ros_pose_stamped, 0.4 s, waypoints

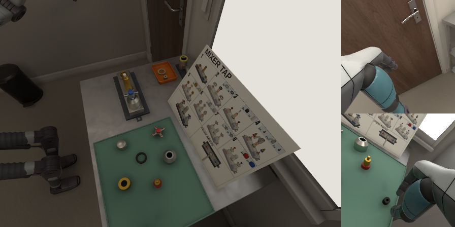R 607 -656 62, 4 0 -100, 100 -4 4, 15, tips 21 33 153, 23 83 155, 9 54 93. L 705 475 205, 0 0 -100, -100 0 0, 119, tips 22 14 152, 30 -130 154, 6 -130 154. Base. Camera 691 -611 618, 23 47 -85, 91 -41 2
right_pose: {position: {x: 0.6067, y: -0.6560, z: 0.0615}, orientation: {x: 0.720, y: 0.694, z: 0.017, w: 0.013}}
right_gripper: {position: 0.0151}
right_thumb: {thumb_x: 0.0212, thumb_y: 0.0330, thumb_z: 0.1534}
right_index: {index_x: 0.0227, index_y: 0.0833, index_z: 0.1550}
right_middle: {middle_x: 0.0089, middle_y: 0.0538, middle_z: 0.0929}
left_pose: {position: {x: 0.7054, y: 0.4754, z: 0.2050}, orientation: {x: 0.707, y: -0.707, z: 0.000, w: 0.001}}
left_gripper: {position: 0.1190}
left_thumb: {thumb_x: 0.0215, thumb_y: 0.0137, thumb_z: 0.1519}
left_index: {index_x: 0.0299, index_y: -0.1297, index_z: 0.1536}
left_middle: {middle_x: 0.0058, middle_y: -0.1302, middle_z: 0.1545}
base: {forward: 0.0000, left: 0.0000, turn_left: 0.000}

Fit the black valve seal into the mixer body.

right_pose: {position: {x: 0.6096, y: -0.6482, z: 0.0543}, orientation: {x: 0.721, y: 0.693, z: 0.015, w: 0.013}}
right_gripper: {position: 0.0148}
right_thumb: {thumb_x: 0.0213, thumb_y: 0.0328, thumb_z: 0.1535}
right_index: {index_x: 0.0225, index_y: 0.0828, index_z: 0.1549}
right_middle: {middle_x: 0.0089, middle_y: 0.0534, middle_z: 0.0923}
left_pose: {position: {x: 0.7055, y: 0.4755, z: 0.2048}, orientation: {x: 0.707, y: -0.707, z: 0.000, w: 0.001}}
